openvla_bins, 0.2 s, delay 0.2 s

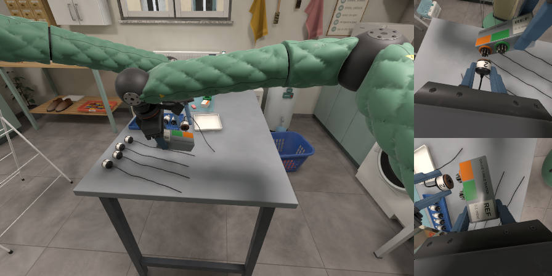R -139 1 601, 14 58 80, 14 79 -59, 55. L -84 -54 681, 26 97 -1, -96 26 10, 31. Camera 502, 0 -82 -57

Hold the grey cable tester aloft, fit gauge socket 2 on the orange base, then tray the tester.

128 128 128 128 128 128 103 129 131 125 128 127 127 2
